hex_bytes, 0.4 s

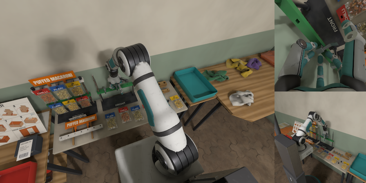R -179 790 672, -5 99 15, -94 0 -33, 35, tips 0 -27 146, 89 -29 145, 14 20 146, -14 20 146, -25 -9 147. Base. Camera 1007, 0 79 61, 100 0 0

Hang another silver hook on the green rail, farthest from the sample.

9706CB65A80B7C0A52C76800800800800800800800800800800800800800800800800800800
